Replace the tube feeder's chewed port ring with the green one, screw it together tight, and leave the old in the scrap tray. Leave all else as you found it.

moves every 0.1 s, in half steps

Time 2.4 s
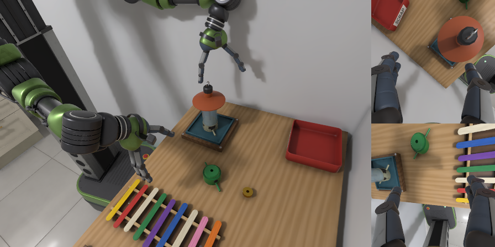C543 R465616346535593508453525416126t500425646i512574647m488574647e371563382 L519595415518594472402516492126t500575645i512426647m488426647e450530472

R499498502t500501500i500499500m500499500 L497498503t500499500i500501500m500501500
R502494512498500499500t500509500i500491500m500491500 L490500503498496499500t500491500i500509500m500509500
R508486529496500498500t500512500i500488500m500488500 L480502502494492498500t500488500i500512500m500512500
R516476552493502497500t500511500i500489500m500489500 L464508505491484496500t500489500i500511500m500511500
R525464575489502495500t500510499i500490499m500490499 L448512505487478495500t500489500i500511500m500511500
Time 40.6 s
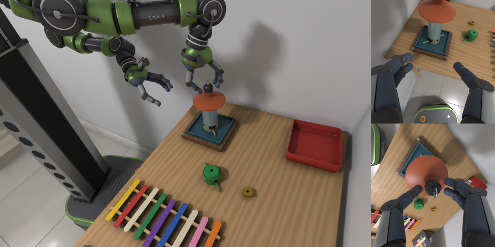C543 R506597399524597502596476511042t500470646i512529646m488529647e426523384 L464611415572564474467500406082t500550645i512451647m488451647e353566487

R497496503502652501500
R498498504502650501500
R498498504502650501500
R499498502502650501500
R500498500502652501500
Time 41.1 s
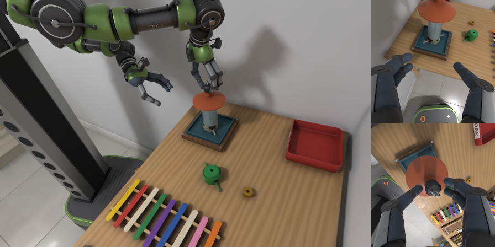C543 R506597399513597481554476419042t500470646i512529646m488529647e424527382 L464611414572564474467500406082t500550645i512451647m488451647e353566487

R500498500503652499500
R502498501503650499500
R501498498503650499500
R503498499503650499500
R501500498501646498500
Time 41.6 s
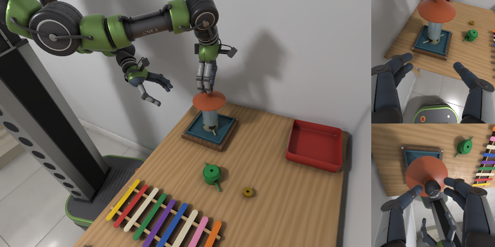C543 R507597399489597480453477415042t500470646i512529646m488529647e419534381 L464611414572564474467500406082t500550645i512451647m488451647e353566486

R503498499501624498500
R500498500501596498500
R498498499501558498500
hold
R498498499500510500500
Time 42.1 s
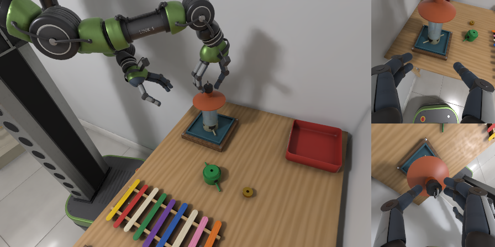C543 R507597399480598491411478461042t500470646i512529646m488529647e417536382 L464611414572564474467500406082t500550645i512451647m488451647e353566486

hold
hold
hold
Rt500509500i500492500m500492500
Rt500512500i500489500m500488500
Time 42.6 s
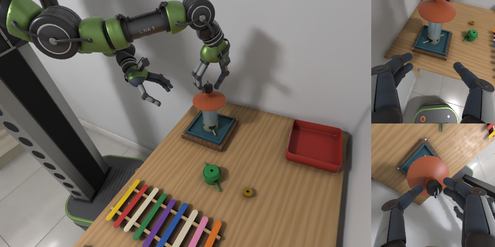C543 R507597399479597491410478462040t500471646i512528646m488528647e417535382 L464611414572564474467500406082t500550645i512451647m488451647e353566486

Rt500506499i500496500m500496500
Rt500509497i500493498m500493498
Rt500517493i500488496m500487495
Rt500526488i500480493m500479492
R496496500500486500500i500481493m500479492
R496496500500460500500t500519492i500486495m500483494
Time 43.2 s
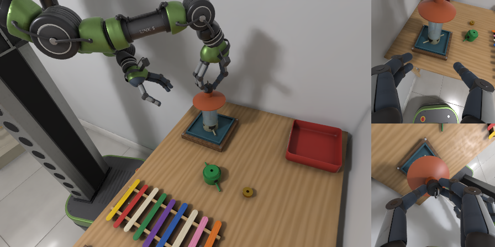C543 R507597399480597491411478461021t500481644i512519645m488520646e417535382 L464611415572564474467500406082t500550645i512451647m488451647e353566486

R493496501500424500500i500486495
R493496501500392500500
R493496501500370500500
R493496501500358500500
R493496501500354500500t500520492i500484495m500482494
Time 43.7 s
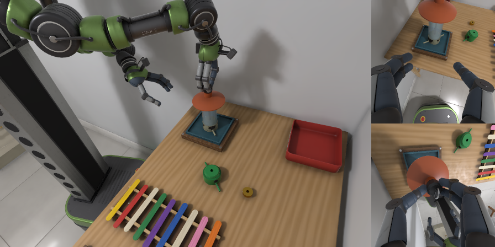C543 R506597399491597479461477411021t500481644i512519645m488520646e419534381 L464611415572564474467500406082t500550645i512451647m488451647e353566487

R492496499500354500500t500523489i500482493m500480492
R492496499500354500500t500525488i500480492m500477491
R493496497500354500500t500526487i500479491
R493496495499354502500
R492496493499356502500
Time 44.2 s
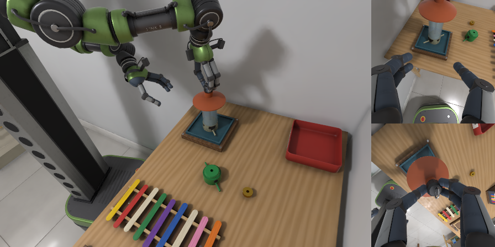C543 R506597400515597482559477423021t500482644i512519646m488520646e423528382 L464611415572564474467500406082t500550645i512451647m488451647e353566487

R492496493499356502500
R494498493499356502500
R494498493497362501500t500525488
R496498494498378499500
R496494494498408499500
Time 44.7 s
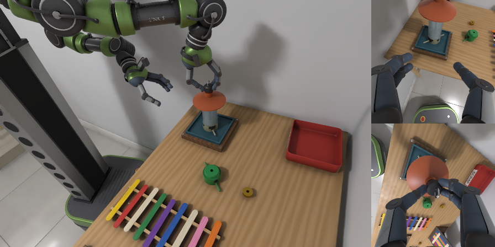C543 R506597399523597502597477508021t500482644i512518645m488520646e426523384 L464611414572564474467500406082t500550645i512451647m488451647e353566486

R497488497500446500500
R496486498
Rt500520492i500484494m500481493
Rt500516494i500486495m500484494
hold
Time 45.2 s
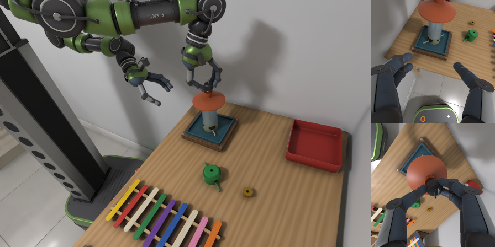C543 R506595399522597508592477531021t500481644i512518645m488520646e425524384 L464611414572564474467500406082t500550645i512451647m488451647e353566486

hold
hold
hold
R496500498
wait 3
R496500500500520500500 L503502497499500497500
R497498501500542500500 L509506495500500496500
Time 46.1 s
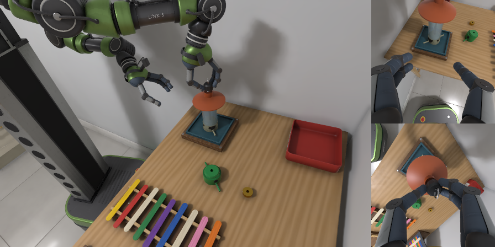C543 R506595399522597507594477526021t500481644i512518645m488520646e425524384 L464611414573564474467500406082t500550645i512451647m488451647e353566486

R497498501500572500500t500519492i500484494m500482493 L514512493499500493500
R499496502500596500500t500522491i500482493m500480492 L519514490497500490500
R498496504500614500500t500517494i500486495m500484494 L523520490496500490500
R498494504500624500500t500518493i500485494m500483494 L528520490496500488500
R497494503502630501500t500521492i500483494m500481493 L531524489495500487500
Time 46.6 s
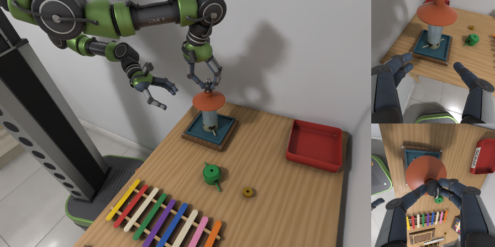C543 R506595399522597491591477465021t500481644i512518645m488520646e425525383 L469615413576559473467500406082t500550645i512451647m488451647e356567485

R499494502502632501500t500523490i500481492m500479492 L532526485495500485500
R499494502502634501500t500524489m500479491 L534528486495500485500
R499494502502632501500 L537526485496500483500
R499494502503624499500 L536528487495500485500
R497488501503608499500 L537526485495500485500
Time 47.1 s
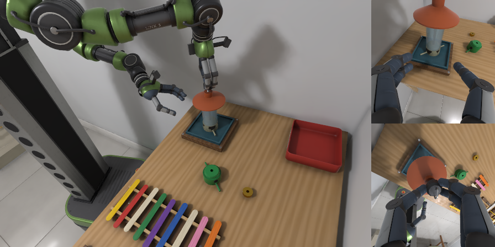C543 R506594399504597478516477404021t500481644i512518645m488519646e422530381 L477621409583548471467500406082t500550645i512451647m488451647e363568481

R493468497503574499500 L536524487495500485500
R483452489503542499500 L537520485495500487500
R462468467503524499500t500521491i500483493m500482493 L533518488496500490500
R440498445505522498500t500516494i500488495m500486495 L531514487497500492500
R424532428505526498500t500517494i500487495m500485495 L529510488499500493500
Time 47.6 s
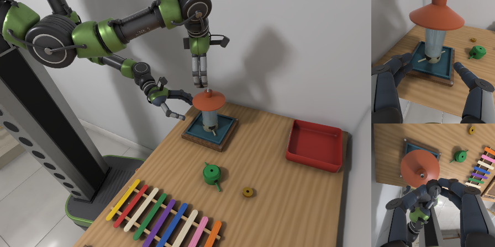C543 R500589394498598480485480403021t500481644i512518645m488519646e415539378 L485625407586540469467500406082t500550645i512451647m488451647e371569477

R418550421507530499500t500520492i500484494m500483494 L529508488
R418566421507530499500t500523490i500482493m500480492 L529504488500500496500
R421576424507528499500t500518493i500486495m500484494 L529504488
R427586431507526499500t500516494i500488496m500486495 L529502488499500497500
R431590437505524498500 L528502490
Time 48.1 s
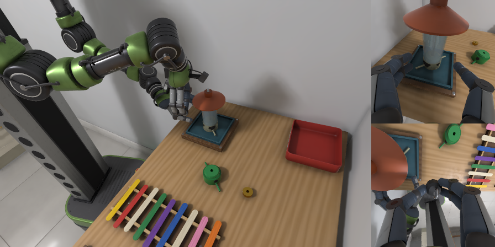C543 R484604378496599486465486407021t500480645i512518645m488519646e395555370 L491626404587538469467500406082t500550645i512451647m488451647e378568473

R434594440504522500500 L528500490
R435598441504522500500 L528498490
R442598446504520500500 L528498490
R448596453503518497500 L528498490
R461590464503514497500 L528498490
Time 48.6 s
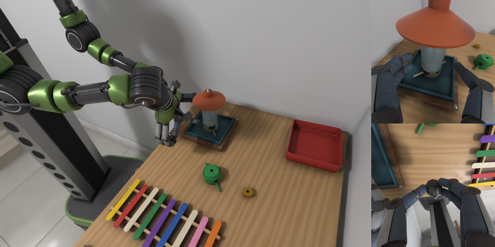C543 R472625367495599490451489413021t500480645i512518645m488519646e381562366 L498626402587537469467500406082t500550645i512451647m488451647e384568470

R472584478501510498500 L525498491
R486578488 L522498494
R493574495500502500500 L519500495
R496562498 L517498496
R497548501t500519493i500486494m500484494 L515498495
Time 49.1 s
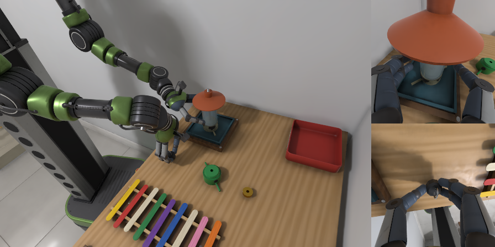C543 R469641365495599491448490415021t500480645i512518645m488519646e379563365 L502626400587538469467500406082t500550645i512451647m488451647e389567468

R497534501t500516494i500488495m500486495 L515498495
R497524501 L513498495
R498514499
L503498499
hold
R497500501i500487496m500485495
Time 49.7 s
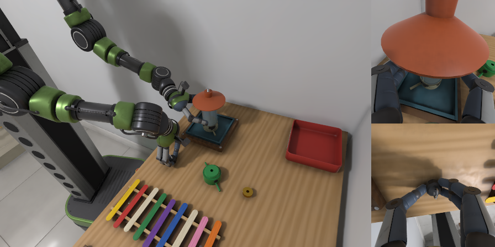C543 R469645365495599491449490415021t500480645i512518645m488519646e381562365 L505626399587537469467500406082t500550645i512451647m488451647e392566467

Rt500517494
hold
Rt500508498i500493498m500492498 Lt500492500i500508500m500508500
Rt500499500i500500499m500499500 Lt500488500i500511500m500511500
Rt500498500i500501500m500501500 Lt500488500i500511500m500511500
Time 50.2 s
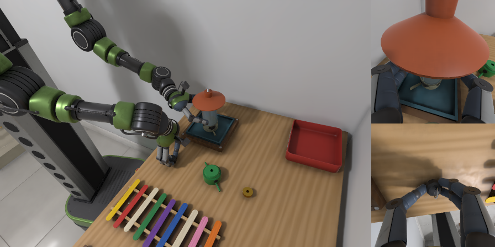C543 R469645365495599491448490415022t500480645i512518645m488520646e381562365 L505626399587537469467500406076t500547646i512454647m488454647e392566467

Rt500497500i500502500m500502500 Lt500488500i500512500m500512500
Rt500496500i500503500m500503500 Lt500488500i500512500m500512500
Rt500491500i500509500m500508499 Lt500496499i500503499m500503499
Rt500479501i500520501m500519500 Lt500493498i500505498m500505498
Rt500475501i500519501m500518500 Lt500487497i500509498m500509498
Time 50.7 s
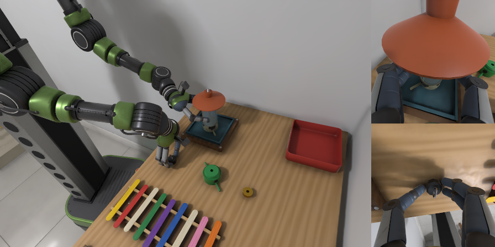C543 R469645365495599491448490415038t500473644i512528646m488528646e381562365 L505626399587537469467500406052t500535645i512466647m488466647e392566467

Rt500476500i500513500m500512500 Lt500486497i500510498m500510498
Rt500480499i500505500 Lt500486497i500512498m500512498
R497504501m500501500 Lt500486497
Rt500491500
Rt500496500 L499490502
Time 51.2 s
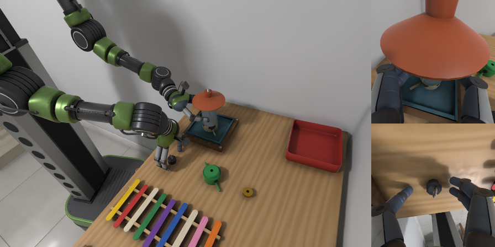C543 R469645365495600492448490415073t500450644i512540646m488540646e380562365 L505626399587537469467500406049t500533645i512467646m488466646e392566467

Rt500499501 L499478502
Rt500501501 L499458502
Rt500503502 L497438501
R497504501t500504502 L497416501
Rt500505501 L498394499
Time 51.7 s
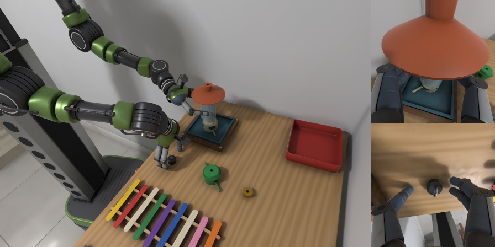C543 R469645365496600492449491415072t500451645i512540646m488540646e380562365 L505619399587538469467500406049t500533645i512467646m488467646e388567468

Rt500506501 L498378499
Rt500507501 L498370499
R496496498t500508500 L493370501
R494476498t500509500 L485374505
R496454498t500508500 L460396514
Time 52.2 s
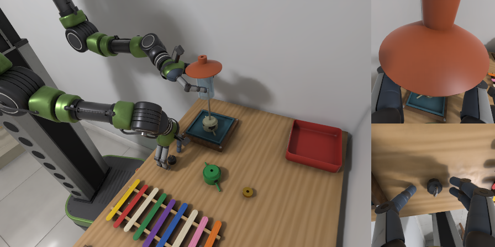C543 R469644365495600492448491415065t500458646i512540646m488540646e380562365 L504592399587538469467500406048t500533645i512468646m488466646e383568471

R499430502498500499500t500502500 L422432527
R504424512497496492500t500499500 L390468537
R512430529494492483500 L372488543
R527448550491488468500 L369496546
R540468570488482456500 L369498546
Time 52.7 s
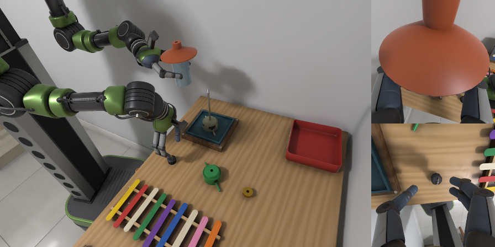C543 R472630369504599489451492413063t500460646i512540646m488540646e375564367 L483583407587538469467500406048t500533645i512468646m488466646e364568481

R550486583485478446500 L372500545
R554492589483476441500t500499500 L372498545
R555496592484476439500 L370498542
R555496592484476437500 L370498544
R552496588486476440500 L372500543
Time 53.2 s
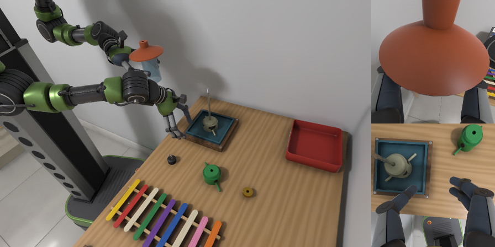C543 R484628386545587481464499407064t500459646i512540646m488540646e368566371 L456583416587538469467500406048t500533645i512468646m488466646e341561496

R550498583487478443500 L377500543
R543498569488482450500 L392498536
R534500555490486461500 L413498529
R522500535494490474500 L442498520
L468498511
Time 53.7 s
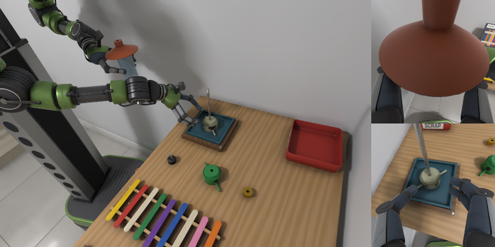C543 R494627401573566482476500403064t500459646i512540646m488540646e369566374 L435583424587538469467500406048t500533645i512468646m488466646e330549515

R504498506499498493500
hold
hold
hold
L498500499
hold
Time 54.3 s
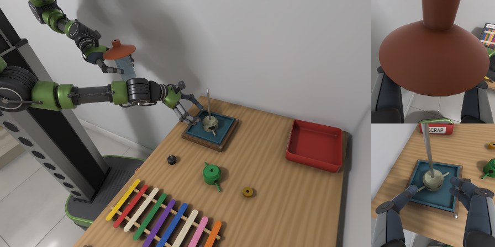C543 R495627401575564482477500403064t500459646i512540646m488540646e369566374 L434583424587537469467500406048t500533645i512468646m488466646e330548517

hold
R500498500
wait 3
R507510499t500496500i500504500m500504500
R517522496t500492500i500508500m500508500
R529538492
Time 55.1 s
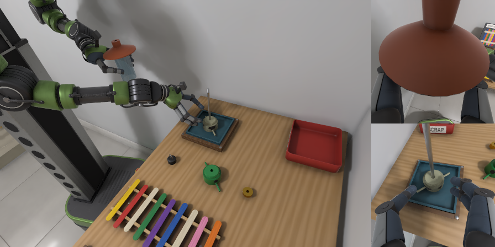C543 R496629401575564482477500403070t500456646i512543647m488543646e371565375 L434583424587537469467500406048t500533645i512468646m488466646e330548517

R537544489
R534542490
R530534491
R523526492
R520518493
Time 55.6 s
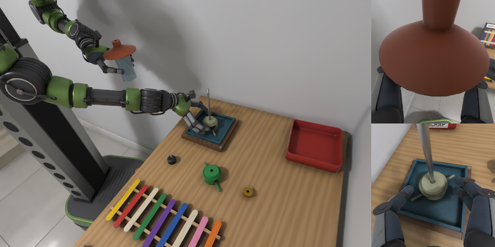C543 R503637400575564482477500403079t500451646i512548646m488548646e382561377 L434583424587538469467500406048t500533645i512468646m488466646e330548517

R512510496
hold
hold
hold
hold
Rt500508500i500491500m500491500
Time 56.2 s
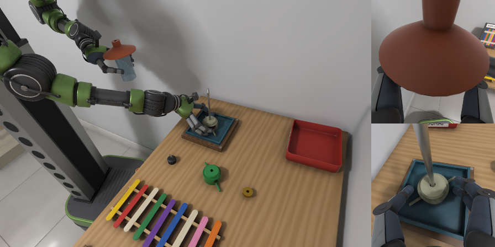C543 R505639399575564482477500403079t500451646i512548646m488548646e386560377 L434583424587537469467500406048t500533645i512468646m488466646e330548517

Rt500511500i500488500m500487500
Rt500511500i500488500
Rt500512499i500488500m500488500
Rt500502499i500498500m500498500
Rt500507499i500495500m500495500
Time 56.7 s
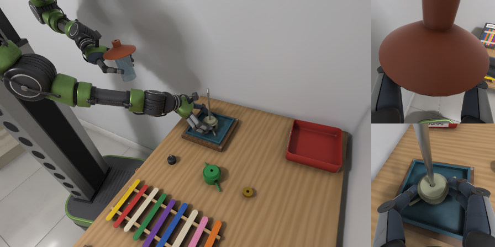C543 R505639399575564482477500403055t500463645i512535647m488535647e386560377 L434583424587537469467500406048t500533645i512468646m488466646e330548517

Rt500512498i500492499m500490499
Rt500516497i500489498m500487498
R498492499i500489498
R499478497t500516496i500487497m500486497
R498456499502500501500t500515497
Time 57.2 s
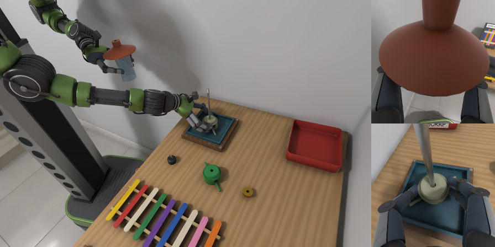C543 R505637399575564482477500403051t500466645i512533646m488534647e385560377 L434583424587538469467500406048t500533645i512468646m488466646e330548517

R498434499
R498412499
R499392497
R499380497
R499376497
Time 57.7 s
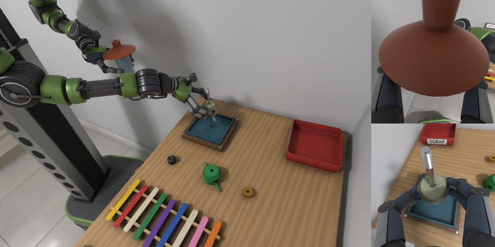C543 R505617399575564483477501403051t500466645i512533646m488534646e377563375 L434583424587537469467500406048t500533645i512468646m488466646e330548517

R497376497
R499374497
R498376495
R497380486500502500500
R494412461500506500500
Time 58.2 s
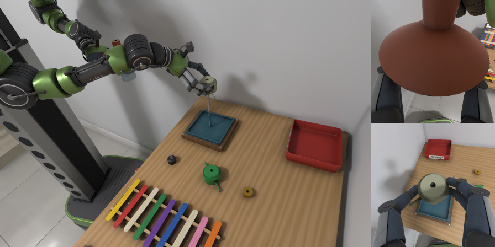C543 R505592398574565482477501403051t500466645i512533646m488534646e375564375 L434583424587537469467500406048t500533645i512468646m488466646e330548517

R491464427498512499500
R488514398498518499500
R486542382500520500500
R485552377500522500500
R483556378500522500500
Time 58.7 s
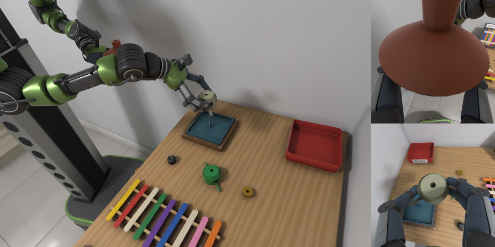C543 R503595376571565473464500407051t500466645i512533646m488534646e371565371 L434583424587538469467500406048t500533645i512468646m488466646e330548517

R485554379500522500500
R485556379500520500500
R485554379500520500500
R485556379498522499500
R485556379498522499500
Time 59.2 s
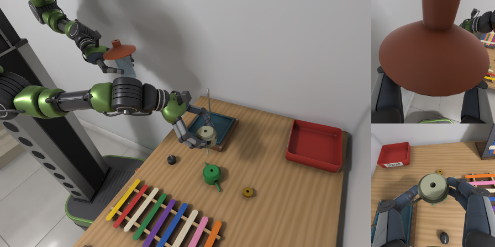C543 R500607350566565463451500413051t500466645i512533646m488534646e369566367 L434583424587538469467500406048t500533645i512468646m488466646e330548517

R485554379500522500500
R487554378500522500500
R486554380500522500500
R486554382500522500500
R484552385500520500500
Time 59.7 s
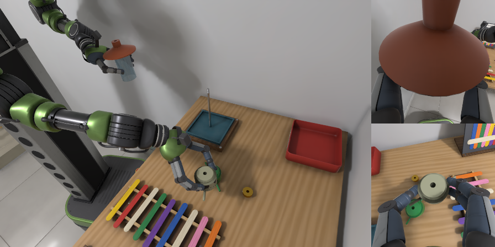C543 R497619325560565453438501422051t500466645i512533646m488534646e371565362 L434583424587538469467500406048t500533645i512468646m488466646e330548517

R487544400498518499500
R489536420497514501500
R491522447
R494512472500506500500
hold
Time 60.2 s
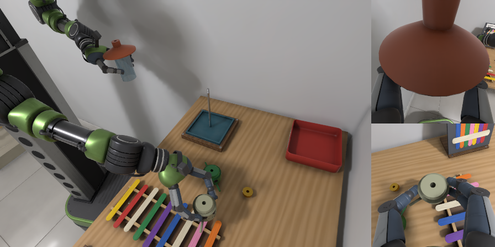C543 R495626311556565448432500427051t500466645i512533646m488534646e375563358 L434583424587538469467500406048t500533645i512468646m488466646e330548517

R498498499500502500500
hold
hold
hold
B501500501
